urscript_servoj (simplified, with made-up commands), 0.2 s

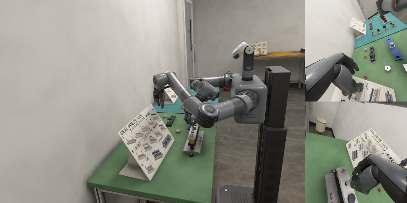R joints 87 20 -70 121 53 -86 79, 373 209 178, 0 1 -100, 79 61 0, 14, tips 17 31 123, 25 62 125, 6 61 124, -14 42 56. L joints 67 66 -37 105 102 -77 -10, 580 140 264, 0 0 -100, -45 90 0, 37, tips 16 -20 123, 26 -73 124, 6 -73 125, -13 -40 67. Torso joints 622. Base. Camera 262 1330 721, 28 -90 -33, -96 -27 -10
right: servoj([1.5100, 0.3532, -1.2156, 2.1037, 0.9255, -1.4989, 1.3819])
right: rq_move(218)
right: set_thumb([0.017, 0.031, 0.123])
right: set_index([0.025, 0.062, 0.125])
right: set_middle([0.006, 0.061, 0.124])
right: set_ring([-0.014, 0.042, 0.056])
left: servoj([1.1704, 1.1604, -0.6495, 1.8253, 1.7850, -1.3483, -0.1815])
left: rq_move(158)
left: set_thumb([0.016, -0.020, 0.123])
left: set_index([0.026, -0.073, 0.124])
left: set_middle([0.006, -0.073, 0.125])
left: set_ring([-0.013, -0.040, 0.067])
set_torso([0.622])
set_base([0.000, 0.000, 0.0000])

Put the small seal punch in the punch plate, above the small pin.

right: servoj([1.4873, 0.3622, -1.2307, 2.1152, 0.8943, -1.4774, 1.3917])
right: rq_move(255)
right: set_thumb([0.019, 0.049, 0.117])
right: set_index([0.024, 0.051, 0.121])
right: set_middle([0.006, 0.053, 0.120])
right: set_ring([-0.013, 0.042, 0.056])
left: set_thumb([0.017, -0.020, 0.123])
left: set_index([0.026, -0.074, 0.124])
left: set_middle([0.006, -0.074, 0.125])
left: set_ring([-0.013, -0.040, 0.066])
set_base([0.000, 0.000, 0.0003])
